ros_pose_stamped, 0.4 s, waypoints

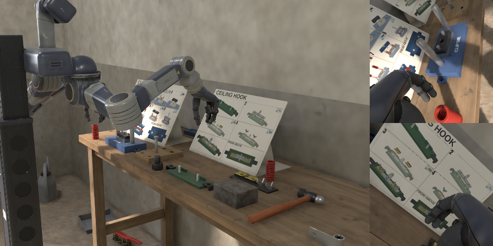R 463 -398 200, 0 1 -100, 100 5 0, 34, tips 15 22 124, 23 71 125, 6 72 125, -10 40 66, -21 39 59. L 322 295 99, 0 0 -100, -64 77 0, 47, tips 15 -16 124, 24 -78 125, 7 -78 125, -10 -41 66, -21 -39 60. Base. Camera -437 -1570 526, 56 80 -22, 82 -57 0
right_pose: {position: {x: 0.4627, y: -0.3978, z: 0.1996}, orientation: {x: -0.688, y: -0.726, z: -0.002, w: 0.004}}
right_gripper: {position: 0.0343}
right_thumb: {thumb_x: 0.0147, thumb_y: 0.0220, thumb_z: 0.1242}
right_index: {index_x: 0.0234, index_y: 0.0709, index_z: 0.1255}
right_middle: {middle_x: 0.0064, middle_y: 0.0717, middle_z: 0.1251}
right_ring: {ring_x: -0.0099, ring_y: 0.0399, ring_z: 0.0658}
right_little: {little_x: -0.0214, little_y: 0.0387, little_z: 0.0592}
left_pose: {position: {x: 0.3218, y: 0.2949, z: 0.0988}, orientation: {x: 0.341, y: -0.940, z: -0.001, w: 0.002}}
left_gripper: {position: 0.0468}
left_thumb: {thumb_x: 0.0146, thumb_y: -0.0163, thumb_z: 0.1238}
left_index: {index_x: 0.0236, index_y: -0.0781, index_z: 0.1254}
left_middle: {middle_x: 0.0067, middle_y: -0.0780, middle_z: 0.1250}
left_ring: {ring_x: -0.0097, ring_y: -0.0405, ring_z: 0.0657}
left_little: {little_x: -0.0215, little_y: -0.0391, little_z: 0.0596}
base: {forward: 0.0000, left: 0.0000, turn_left: 0.000}

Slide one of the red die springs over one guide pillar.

right_pose: {position: {x: 0.4891, y: -0.5396, z: 0.2084}, orientation: {x: -0.703, y: -0.711, z: 0.001, w: 0.001}}
right_gripper: {position: 0.0344}
right_thumb: {thumb_x: 0.0146, thumb_y: 0.0213, thumb_z: 0.1242}
right_index: {index_x: 0.0234, index_y: 0.0710, index_z: 0.1254}
right_middle: {middle_x: 0.0068, middle_y: 0.0716, middle_z: 0.1251}
right_ring: {ring_x: -0.0100, ring_y: 0.0399, ring_z: 0.0658}
right_little: {little_x: -0.0208, little_y: 0.0387, little_z: 0.0589}
left_pose: {position: {x: 0.3218, y: 0.2946, z: 0.0989}, orientation: {x: 0.342, y: -0.940, z: -0.001, w: 0.002}}
left_gripper: {position: 0.0469}
left_thumb: {thumb_x: 0.0147, thumb_y: -0.0161, thumb_z: 0.1238}
left_index: {index_x: 0.0236, index_y: -0.0776, index_z: 0.1254}
left_middle: {middle_x: 0.0066, middle_y: -0.0776, middle_z: 0.1250}
left_ring: {ring_x: -0.0097, ring_y: -0.0404, ring_z: 0.0649}
left_little: {little_x: -0.0212, little_y: -0.0390, little_z: 0.0590}
base: {forward: -0.0002, left: -0.0001, turn_left: 0.000}
